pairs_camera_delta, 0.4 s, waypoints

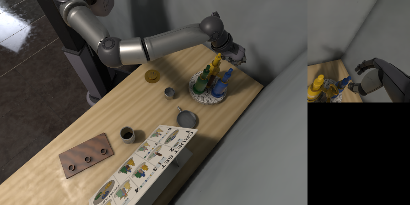R 281 -159 729, 11 22 97, 95 27 -17, 32, tips 13 17 104, 20 62 105, 5 62 105, -8 34 55. Base. Camera 873, 0 -42 -91

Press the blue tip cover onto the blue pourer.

position x=-31 y=-24 z=-30 rotation rx=+11.3 ry=+3.0 rz=-2.2 grip=+11 thumb thumb_x=+0 thumb_y=-6 thumb_z=+0 index index_x=+0 index_y=+5 index_z=+0 middle middle_x=+0 middle_y=+6 middle_z=+0 ring ring_x=+0 ring_y=+0 ring_z=+0
